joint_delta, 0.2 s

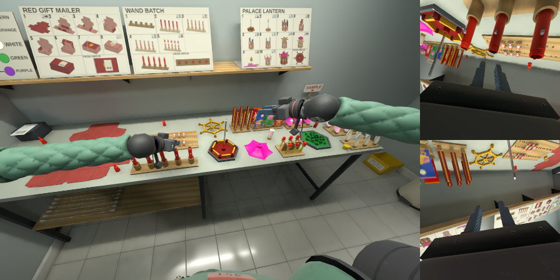R joints 121 87 -122 137 53 -29 42, 649 -330 303, 78 46 -42, -51 86 0, 36. L joints 78 54 -93 135 28 -57 73, 662 82 152, 68 -42 -60, 46 88 -9, 21. Torso joints 627. Base. Camera 141 -14 614, 74 -11 -66, -15 -99 0

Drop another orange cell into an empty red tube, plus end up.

R500500500500500500500500 L553456491422738469445500 B500500500
